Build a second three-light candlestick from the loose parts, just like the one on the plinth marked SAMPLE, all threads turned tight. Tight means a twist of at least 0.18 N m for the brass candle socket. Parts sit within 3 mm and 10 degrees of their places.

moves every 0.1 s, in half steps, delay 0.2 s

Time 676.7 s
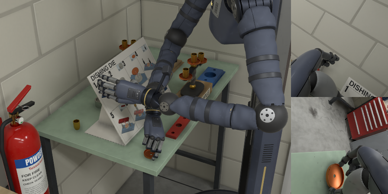C531 R500744561470595491528500404032t514514624i515580626m506544571r490540563l479539556e526674660 L471673568458518589588532535096t515512623i521394624m504394625r487393622l472396602e583665499

Rt502515498m500500497r500500497l500500498
R500486502
R501464506m500500497r500501497l500501498
R502438518
R505420534m500500497
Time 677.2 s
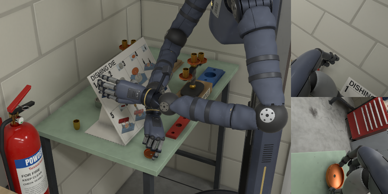C531 R500744561470595491528500404032t515514624i515580625m506544567r490540559l479539553e526674661 L471673568458518589588532535096t515512623i521394624m504394625r487393622l472396602e583665499

R507412548
R509410553t501516498m500501498r499501499l500501499
R508410558
R506412560
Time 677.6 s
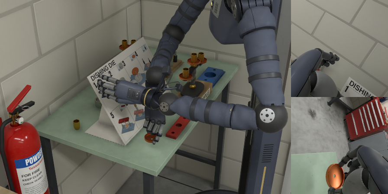C531 R501728568470595491528500404032t515514624i515580625m506544564r491541557l479540552e525673671 L471673568458518589588532535096t515512623i521394624m504394625r487393622l472396602e583665499

R504414562r500502499
R504414562
R500414564
R499416566
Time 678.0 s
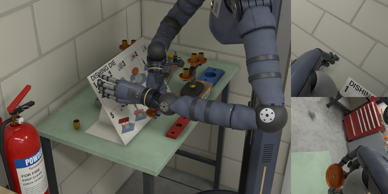C531 R502709581470595491528499404033t515514624i515580625m506545562r490542556l478541551e522669685 L471673568458518589588532535096t515512623i521394624m504394625r487393622l472396602e583665499

R493418567
R487420568
R479424570
R471428573
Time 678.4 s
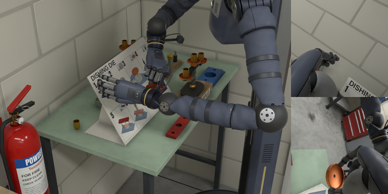C531 R502691595470595491528499404033t515514624i515580625m506545562r490543556l478541551e519661698 L471673568458518589588532535096t515512623i521394624m504394625r487393622l472396602e583665499

R463436576
R456446579
R448458582t500515498l500501500
R442468584
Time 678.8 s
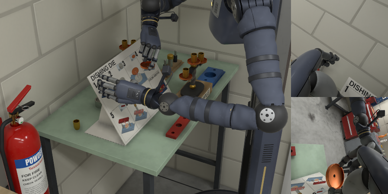C531 R496675611470595491528500404033t515514624i515580625m506545562r490543556l478541551e518649712 L471673568458518589588532535096t515512623i521394624m504394625r487393622l472396602e583665499

R442478584
R442486586
R443494590
R445502592
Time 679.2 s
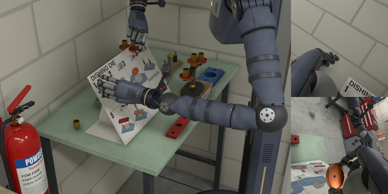C531 R484668629470595491528499404033t514514624i515580625m506545562r490543556l478542551e523638724 L471673568458518589588532535096t515512623i521394624m504394625r487393622l472396602e583665499

R449508592502500500500
R453516593
R457526593
R461534592
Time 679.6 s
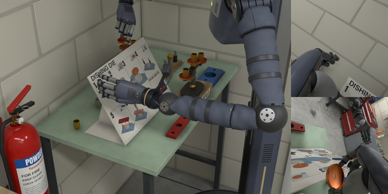C531 R473668648470595491528499404033t514514624i515580625m506545562r490543556l478542551e530631732 L471673568458518589588532535096t515512623i521394624m504394625r487393622l472396602e583665499

R467542590
R473548589
R478558585
R482564582
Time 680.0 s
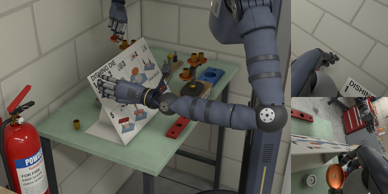C531 R464675668471595491528500404033t514514624i515580625m506545562r490543556l478542551e535629735 L471673568458518589588532535096t515512623i521394624m504394625r487393622l472396602e583665499

R486568578
R491572573e504510498
R495578571
R497578569
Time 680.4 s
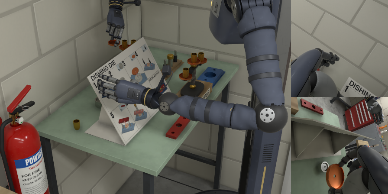C531 R460688686471595491528500404033t514514624i515580625m506545562r490543556l478542551e538632736 L471673568458518589588532535096t515512623i521394624m504394625r487393622l472396602e583665499

R500572558
R501558546
R501536528
hold
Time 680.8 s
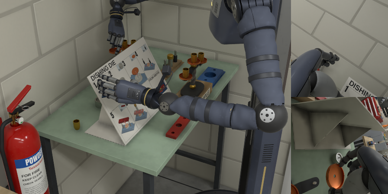C531 R459705701471595491528499404033t514514624i515580625m506545562r490543556l478542551e537636733 L471673568458519589588532535096t515512623i521394624m504394625r487393622l472396602e583665499

R502500502
hold
hold
hold
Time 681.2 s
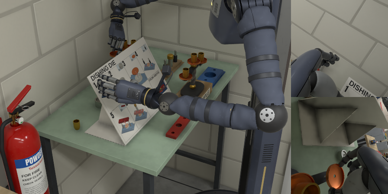C531 R459710705470595491528500404033t514514624i515580625m506545562r490543556l478542551e537638732 L471673568458518589588532535096t515512623i521394624m504394625r487393622l472396602e583665499

R500500500
R500504500
R500510500
R500512500
R500510500
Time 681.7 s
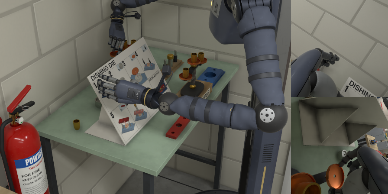C531 R459710705470595491528500404033t514514624i515580625m506545562r490543556l478542551e537638732 L471673568458518589588532535096t515512623i521394624m504394625r487393622l472396602e583665499

R500510500
R500512500
R500512500500500498500
R500510500
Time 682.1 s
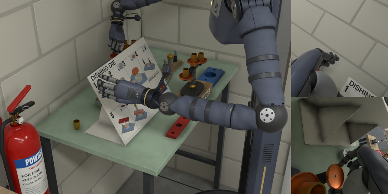C531 R459713705470595491528500404033t514514624i515580625m506545562r490543556l478542551e536639731 L471673568458518589588532535096t515512623i521394624m504394625r487393622l472396602e583665499

R500510500
R500510500
R500510500
R500510500
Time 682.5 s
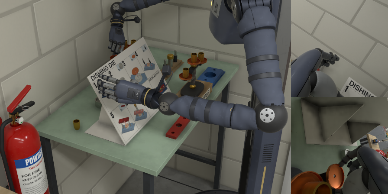C531 R459715705471595491528500404033t514514624i515580625m506545562r490543556l478542551e535641730 L471673568458518589588532535096t515512623i521394624m504394625r487393622l472396602e583665499

R500510500
R500508500
hold
hold
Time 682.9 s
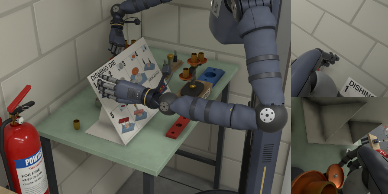C531 R459718705471595491528500404033t514514624i515580625m506545562r490543556l478542551e535642729 L471673568458518589588532535096t515512623i521394624m504394625r487393622l472396602e583665499

Rt501509499i501492499
Rt500501500i500499500
Rt500499500i500501500
Rt500498500i500502500
Ri500501500
Rt500498500i500502500
Rt500497500i500502500
Rm500500502r500499501l500499501
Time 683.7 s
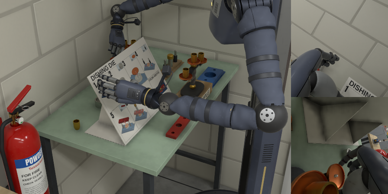C531 R459718705471595491528500404038t514511624i515584625m506545562r490543556l478542551e535642729 L471673568458518589588532535096t515512623i521394624m504394625r487393622l472396602e583665499

Rt501498500m500499506r500499502l500500503
Rm500498507r500498506l500499504
Rt501497500i500502500m500499507r500499504l501498506
Rm500500506r500498506
Ri500502500r500499505l500499502
Rl500500502
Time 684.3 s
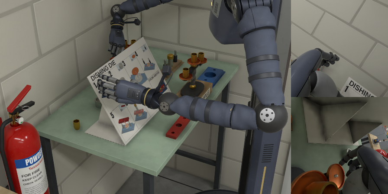C531 R459718705471595491528500404040t514509624i515585625m506543570r490541560l478541555e535642729 L471673568458518589588532535096t515512623i521394624m504394625r487393622l472396602e583665499

R500492500i500501500m500500501r500500502
R500478498r500500501
R495456494500504500500
R488434485500512500500l501499501e512468523
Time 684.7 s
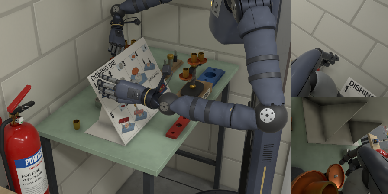C531 R459717705471595491528500404043t515507624i515587625m506543574r490540565l478540559e535642729 L471673568458518589588532535096t515512623i521394624m504394625r487393622l472396602e583665499

R479418474500520500500e511460525
R470414463500528500500
R466414457500532500500
R461416454500534500500
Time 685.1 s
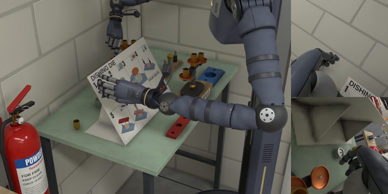C531 R457704702471595494520500402043t515506624i515587625m506543574r490540566l479539560e537636733 L471673568458518589588532535096t515512623i521394624m504394625r487393622l472396602e583665499

R459420454500536500500
R459424452498536502500
R464430457498532502500
R472442465498526500500
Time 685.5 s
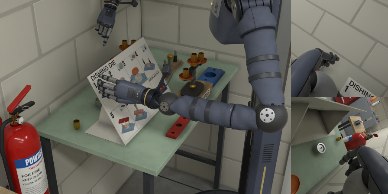C531 R448686693470596502495501400043t515506624i515587625m506543574r490540566l479539560e536630735 L471673568458518589588532535096t515512623i521394624m504394625r487393622l472396602e583665499

R481460476500518500500
hold
R498496500500502500500
R500500502
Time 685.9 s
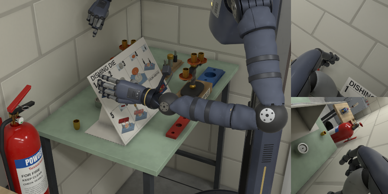C531 R442674685471595508476500403043t515506624i515587625m506543574r490540566l479539560e532628734 L471673568458518589588532535096t515512623i521394624m504394625r487393622l472396602e583665499

hold
B500500502
B500500510
B500500523
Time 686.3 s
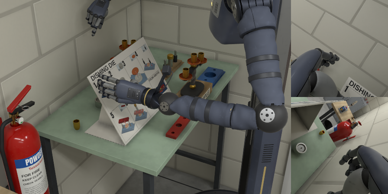C531 R442673685471595508475500403043t515506624i515587625m506543574r490540566l479539560e532628734 L471673568458518589588532535096t515512623i521394624m504394625r487393622l472396602e583665499

R500500496 L502500498 B500500536
L502500496 B500500547
B500500556
R500498496 B500500564
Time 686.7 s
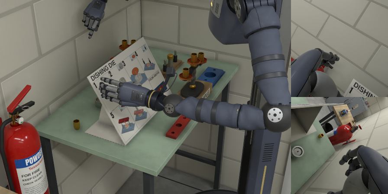C531 R437674676470595506481500402043t515506624i515587625m506543574r490540566l479539560e525628731 L474673561453519586586532540096t515512623i521394624m504394625r487393622l472396602e590665499

L500500498 B500500571
B500500575
L502500498 B501500577
R500500498 B501500577
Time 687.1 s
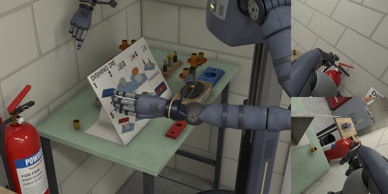C531 R428673646470595500499500400043t515506624i515587625m506543574r490540566l479539560e503628717 L485673540437518576577532556096t515512623i521394624m504394625r487393622l472396602e611665501

B501500575
B500500570
B500500564
B500500555
